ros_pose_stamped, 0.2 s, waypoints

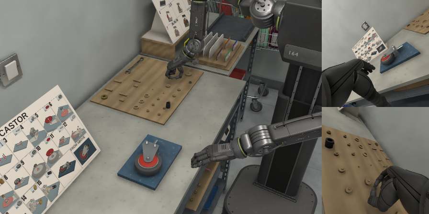R 102 -572 44, 0 0 -100, 54 -84 0, 4, tips 15 27 90, 16 49 91, 5 37 55, -8 34 50, -18 34 45. L 588 -167 117, 12 -27 -96, -41 87 -29, 81, tips 13 10 103, 18 -89 104, 3 -90 105, -11 -90 102, -24 -88 86. Base. Camera 1316 100 938, -68 -41 -61, -52 85 0
right_pose: {position: {x: 0.1016, y: -0.5716, z: 0.0440}, orientation: {x: 0.960, y: 0.280, z: -0.001, w: 0.002}}
right_gripper: {position: 0.0037}
right_thumb: {thumb_x: 0.0151, thumb_y: 0.0267, thumb_z: 0.0904}
right_index: {index_x: 0.0156, index_y: 0.0487, index_z: 0.0915}
right_middle: {middle_x: 0.0054, middle_y: 0.0374, middle_z: 0.0554}
right_ring: {ring_x: -0.0080, ring_y: 0.0342, ring_z: 0.0499}
right_little: {little_x: -0.0180, little_y: 0.0339, little_z: 0.0451}
left_pose: {position: {x: 0.5876, y: -0.1674, z: 0.1170}, orientation: {x: -0.215, y: 0.965, z: -0.144, w: 0.032}}
left_gripper: {position: 0.0806}
left_thumb: {thumb_x: 0.0126, thumb_y: 0.0104, thumb_z: 0.1033}
left_index: {index_x: 0.0177, index_y: -0.0891, index_z: 0.1042}
left_middle: {middle_x: 0.0033, middle_y: -0.0896, middle_z: 0.1052}
left_ring: {ring_x: -0.0105, ring_y: -0.0901, ring_z: 0.1021}
left_little: {little_x: -0.0237, little_y: -0.0879, little_z: 0.0857}
base: {forward: 0.0000, left: 0.0000, turn_left: 0.000}

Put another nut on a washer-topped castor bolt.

right_pose: {position: {x: 0.1372, y: -0.5604, z: 0.0532}, orientation: {x: 0.952, y: 0.305, z: -0.001, w: 0.001}}
right_gripper: {position: 0.0000}
right_thumb: {thumb_x: 0.0146, thumb_y: 0.0298, thumb_z: 0.0894}
right_index: {index_x: 0.0162, index_y: 0.0450, index_z: 0.0896}
right_middle: {middle_x: 0.0055, middle_y: 0.0374, middle_z: 0.0553}
right_ring: {ring_x: -0.0081, ring_y: 0.0343, ring_z: 0.0498}
right_little: {little_x: -0.0178, little_y: 0.0339, little_z: 0.0450}
left_pose: {position: {x: 0.5878, y: -0.1676, z: 0.1168}, orientation: {x: -0.215, y: 0.965, z: -0.144, w: 0.031}}
